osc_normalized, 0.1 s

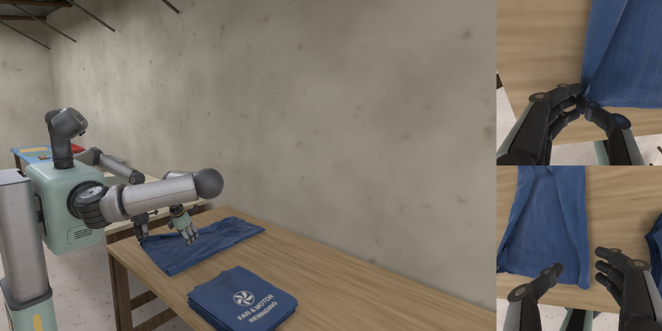R 457 -132 163, 37 18 -91, 5 -98 -17, 49, tips 0 -34 145, 23 33 147, 0 33 147, -23 32 146. L 427 219 41, 0 -8 -100, -11 -99 8, 0, tips 0 5 141, 23 -5 144, 0 -12 146, -23 -4 144. Base. Camera -251 -1200 804, 70 68 -24, 70 -72 1

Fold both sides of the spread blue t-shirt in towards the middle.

[0.000, 0.000, 0.000, 0.000, 0.000, 0.000, 0.21, 0.000, 0.000, 0.000, 0.000, 0.000, 0.000, 0.000, 0.000, 0.000, 0.000, 0.000, 0.000, -0.033, -0.028, 0.026, 0.013, 0.002, 0.019, 1.00, 0.000, 0.000, 0.000, 0.000, 0.006, 0.001, 0.000, 0.000, 0.000, 0.000, 0.000, 0.000, 0.000, 0.000, 0.000]
